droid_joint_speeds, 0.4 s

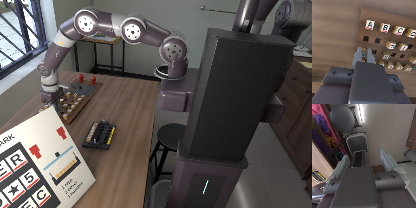R joints -5 -5 22 129 0 34 5, 306 -167 279, 0 0 -100, 0 -100 0, 94. L joints 92 71 4 69 0 36 -7, 43 689 44, 0 0 -100, 100 -9 0, 16. Torso joints 786. Base. Camera -739 223 661, 84 1 -54, 8 -99 10

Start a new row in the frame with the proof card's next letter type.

[0.00, 0.00, 0.00, 0.00, 0.00, 0.00, 0.00, 0.00, 0.01, -0.29, 0.01, 0.20, 0.00, 0.08, -0.09, 0.86, 0.000, 0.000, 0.000, 0.000]
